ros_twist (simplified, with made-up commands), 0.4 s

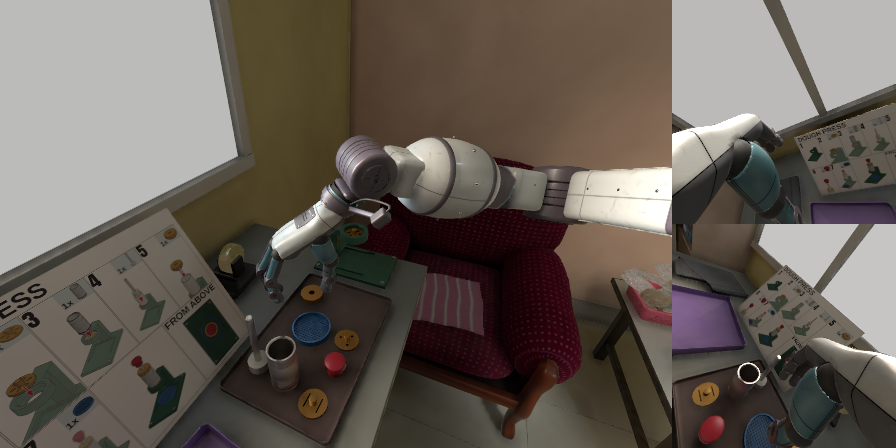R 602 -424 170, 2 0 -100, 95 31 2, 69, tips 21 14 153, 34 103 155, 9 103 155. L 760 -54 504, 0 0 -100, -100 0 0, 119, tips 22 14 152, 30 -130 154, 6 -130 154. Camera 473 1 584, 12 -84 -53, -99 -14 -1

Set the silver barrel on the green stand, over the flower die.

right_twist: {linear: {x: 0.046, y: 0.164, z: -0.066}, angular: {x: -0.04, y: 0.04, z: 0.47}}
right_gripper: {position: 0.069}
right_thumb: {thumb_x: 0.000, thumb_y: 0.000, thumb_z: 0.000}
right_index: {index_x: 0.000, index_y: 0.000, index_z: 0.000}
right_middle: {middle_x: 0.000, middle_y: 0.000, middle_z: 0.000}
left_twist: {linear: {x: 0.000, y: 0.000, z: 0.000}, angular: {x: 0.00, y: 0.00, z: 0.00}}
left_gripper: {position: 0.119}
left_thumb: {thumb_x: 0.000, thumb_y: 0.000, thumb_z: 0.000}
left_index: {index_x: 0.000, index_y: 0.000, index_z: 0.000}
left_middle: {middle_x: 0.000, middle_y: 0.000, middle_z: 0.000}
